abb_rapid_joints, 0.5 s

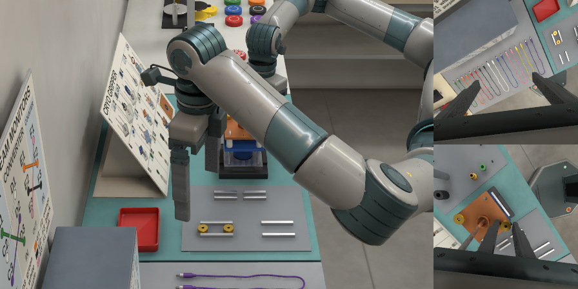R joints 99 25 -90 112 -81 90 -159, 519 -57 929, -1 0 -100, -91 41 1, 32. L joints 162 64 -134 87 -65 116 -163, 452 560 1211, 0 0 -100, 0 -100 0, 128. Torso joints 609. Base. Camera 105 1450 1979, 27 -77 -58, -94 -34 1
T_ROB_R: MoveAbsJ [98.6,25.2,-90.4,112.2,-81.2,90.3,-158.8], vmax, fine, tool0;
T_ROB_R: g_MoveTo 32.1;
T_ROB_L: MoveAbsJ [162.4,64.4,-133.8,86.7,-64.6,115.7,-163.2], vmax, fine, tool0;
T_ROB_L: g_MoveTo 128.0;
Set_torso [608.9];
Set_base [0.0,0.0,0.0];

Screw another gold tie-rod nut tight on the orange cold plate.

T_ROB_R: MoveAbsJ [98.5,25.1,-90.5,112.2,-81.3,90.3,-159.4], vmax, fine, tool0;
T_ROB_R: g_MoveTo 12.1;
Set_base [0.0,-0.1,0.0];
